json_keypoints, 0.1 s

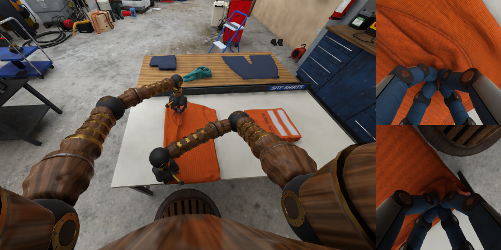R 300 91 32, 0 0 -100, 0 100 0, 0, tips 0 -13 178, 12 4 179, -1 7 180, -10 -2 177. L 792 8 32, 0 0 -100, 0 100 0, 4, tips 0 10 180, 14 -1 179, 1 -14 179, -13 -1 180. Base. Head -5 55. Camera 110 -5 805, 57 -5 -82, -9 -100 0
{"right": {"points": [299.9, 91.6, 151.5, 299.9, 81.1, 31.6, 299.9, 101.5, 31.5], "thumb": [0.0, -12.5, 178.4], "index": [11.7, 3.7, 179.0], "middle": [-0.8, 7.4, 180.0], "ring": [-9.9, -2.1, 177.0]}, "left": {"points": [791.8, 7.2, 152.3, 791.6, 19.7, 32.3, 791.7, -4.4, 32.2], "thumb": [0.0, 10.1, 179.6], "index": [14.3, -0.8, 179.0], "middle": [1.0, -13.6, 178.6], "ring": [-13.0, -1.3, 180.0]}, "base": [0.0, 0.0, 0.000], "head": [-0.087, 0.958]}

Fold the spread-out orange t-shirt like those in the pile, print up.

{"right": {"points": [300.3, 93.5, 150.5, 300.3, 83.4, 30.5, 300.3, 103.4, 30.5], "thumb": [0.0, 11.5, 160.9], "index": [-25.3, -0.3, 150.0], "middle": [0.2, -28.6, 149.5], "ring": [21.6, -0.1, 151.5]}, "left": {"points": [791.1, 7.7, 151.0, 791.1, 18.1, 31.0, 791.1, -1.9, 31.0], "thumb": [0.0, -15.4, 160.1], "index": [-21.2, 0.2, 151.0], "middle": [0.0, 21.4, 150.6], "ring": [25.5, -0.3, 149.5]}, "head": [-0.089, 0.959]}
